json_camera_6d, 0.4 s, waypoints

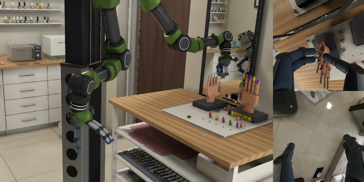R -161 203 1244, 43 90 5, 82 -36 -44, 126, tips 0 -75 146, 12 74 147, -12 74 147. L 524 -88 2046, -8 89 46, 13 46 -88, 16, tips 0 19 129, 12 -15 130, -12 -14 130. Base. Camera 637, 4 -96 -27
{"right": {"position": [-0.161, 0.203, 1.244], "rotation": [0.382, -0.231, 0.895, 0.819, -0.364, -0.444], "gripper": 0.126, "thumb": [0.000, -0.075, 0.146], "index": [0.012, 0.074, 0.147], "middle": [-0.012, 0.074, 0.147]}, "left": {"position": [0.524, -0.088, 2.046], "rotation": [0.988, 0.006, 0.152, 0.132, 0.462, -0.877], "gripper": 0.016, "thumb": [0.000, 0.019, 0.129], "index": [0.012, -0.015, 0.130], "middle": [-0.012, -0.014, 0.130]}, "base": [0.000, 0.000, 0.000]}

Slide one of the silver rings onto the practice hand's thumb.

{"right": {"position": [-0.161, 0.203, 1.243], "rotation": [0.382, -0.231, 0.895, 0.819, -0.363, -0.444], "gripper": 0.126, "thumb": [0.000, -0.075, 0.146], "index": [0.012, 0.074, 0.147], "middle": [-0.012, 0.074, 0.147]}, "left": {"position": [0.519, -0.071, 2.060], "rotation": [0.987, 0.001, 0.160, 0.143, 0.444, -0.884], "gripper": 0.014, "thumb": [0.000, 0.018, 0.129], "index": [0.012, -0.014, 0.129], "middle": [-0.012, -0.014, 0.129]}, "base": [0.000, 0.000, 0.000]}
